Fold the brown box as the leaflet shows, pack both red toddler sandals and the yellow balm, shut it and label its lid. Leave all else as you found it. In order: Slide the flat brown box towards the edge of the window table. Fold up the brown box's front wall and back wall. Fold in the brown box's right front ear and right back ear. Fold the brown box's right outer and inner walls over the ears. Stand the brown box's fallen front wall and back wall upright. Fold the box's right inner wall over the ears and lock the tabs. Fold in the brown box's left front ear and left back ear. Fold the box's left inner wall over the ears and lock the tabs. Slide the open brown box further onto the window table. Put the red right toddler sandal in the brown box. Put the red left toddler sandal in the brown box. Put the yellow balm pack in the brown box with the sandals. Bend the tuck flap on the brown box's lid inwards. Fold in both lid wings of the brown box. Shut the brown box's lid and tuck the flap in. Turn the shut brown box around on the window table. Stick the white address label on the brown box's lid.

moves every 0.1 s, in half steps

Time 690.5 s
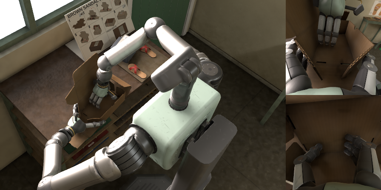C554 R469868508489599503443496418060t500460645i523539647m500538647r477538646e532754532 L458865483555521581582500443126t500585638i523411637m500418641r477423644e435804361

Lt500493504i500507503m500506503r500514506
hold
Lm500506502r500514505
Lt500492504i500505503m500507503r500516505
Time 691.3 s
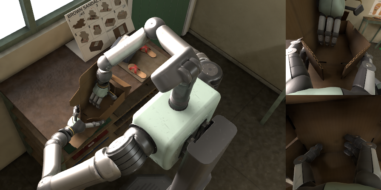C554 R469868508490599503443496418060t500461645i523538646m500538647r477538646e532754532 L458865483556521580582501443126t500582640i523422643m500427646r477427646e435804361

L506508503m500506503r500517504
L508510503
Rt500499501 L508512503
L508512503
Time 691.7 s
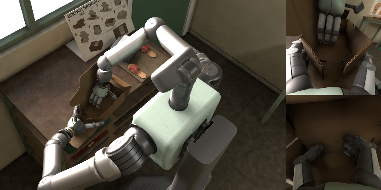C554 R469868508489599503443496418059t500461645i523538646m500538647r477538646e532754532 L458866482556521580582501443126t500583640i523424644m500426646r477428646e435805362

L507512505m500508502
L507510505
Rt500499501 L508510503
L508512503
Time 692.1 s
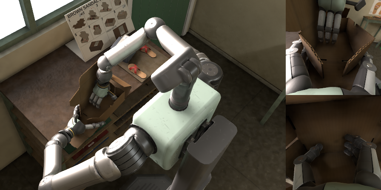C554 R469868508489599503443496418060t500461645i523538646m500538647r477538646e532754532 L458868483556521581582502443126t500584640i523424644m500428646r477428646e436805363

Lm500507503r500513504
hold
L508512503i500502501
hold
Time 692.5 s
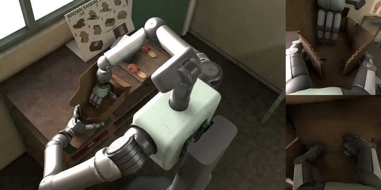C554 R469868508490599503443496418060t500460645i523538646m500538647r477538646e532754532 L458868483555520581582503443126t500584640i523424644m500427646r477428646e436806363

hold
Li500504501m500509503
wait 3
R508472500500500497500t500503500i500497500m500497500r500497500 Li500503502
R517442498500500494500t500505500i500495500m500495500r500495500
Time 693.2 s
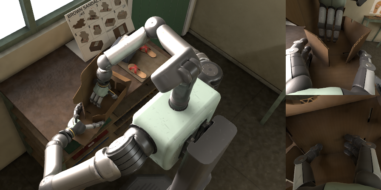C554 R470864508491600503443497418059t500461645i523537647m500537647r477537646e532753533 L458868483555520581582503443126t500577643i523427645m500433648r477431647e436806363

R514420498499502496500 L508512500495500494500t500477509i500507504m500509502r500510503
R517414495499502496500t500505499i500498500m500498500r500498500e514442506 Lt500497501i500501501m500495498r500497499
R514410495499500496500t500501500i500499500m500499500r500499500 L510510496
R509444498499500496500 Lr500497499
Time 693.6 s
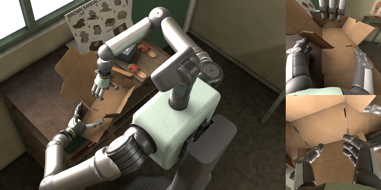C554 R473848507494600502442498418051t500465645i523534647m500534647r477534646e536741534 L458868483555520581583503444119t500569647i523430647m500432648r477429647e436806362

Rt500501500i500499500 Lr500499499
Rt500501500 L501512499
hold
Lr500500501
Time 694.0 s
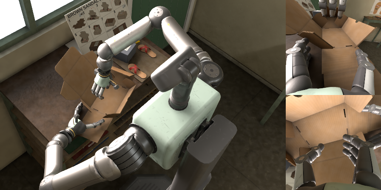C554 R473846507495600502442499419051t500465645i523533647m500534647r477534646e536740534 L458868483555520581582503443125t500572645i523429647m500429647r477428646e436806363

R503498500
R515476511491500505500 L503512497
R529444525478500512500
R541440539471500516500
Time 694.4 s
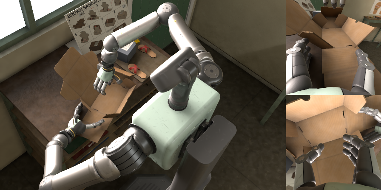C554 R477838510490599492442487419051t500465645i523533647m500534647r477534646e545738539 L458868483555520581582503443125t500573645i523429647m500429647r477429647e436806363

R545460540469500517500
R541474539471498516500
R537476537472498514500 Lr500501500
R536488543468500518500
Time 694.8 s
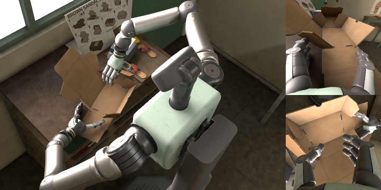C554 R485832519478593470446463424051t500465645i523533647m500534647r477534646e569740546 L458868483555520581583503444126t500573645i523429647m500429647r477428646e436806362

R540504550464500522500e598536513
R543514556463500525500e586538505
R540514556463500528500e569538499
R540516553462500527500 Lr500501501
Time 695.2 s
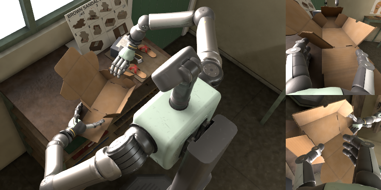C554 R493834530461575446456434439051t500465645i523533647m500534647r477533646e589748548 L458868483555520581583503444126t500573645i523429647m500429647r477428646e436806362

R539516551463500525500
R527536535471500521500 Lr500502501
R511566515481500515500
R500582500490500509500
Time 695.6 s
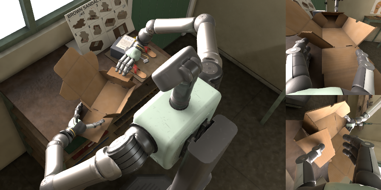C554 R498844537452557433467418453046t500471644i523533647m500534647r477533646e591758547 L458868483554520581583503444126t500573645i523428647m500429647r477428646e436806362

R500586497490500507500t500500501i500499500m500499500
R495564486t500496502i500496500m500496500r500496500 Li500501500
R487538468502502496500i500495500m500495500r500495500
R479522457506502492500m500495500 Lr500503501
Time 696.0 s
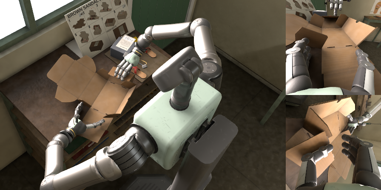C554 R495851534451556433469417454022t500490638i523530647m500530647r477530647e587764547 L459868483555520581583503444126t500573645i523429647m500429647r477428646e436806363

R477516454506500492500t500485508i500499500m500499500r500499500 L501514499
R479514459506500492500t500486507i500497500m500497500r500498500 Lr500504501
R484514468508502490500i500495500m500495500r500495500e489494502 L501512499
R488512475508502490500
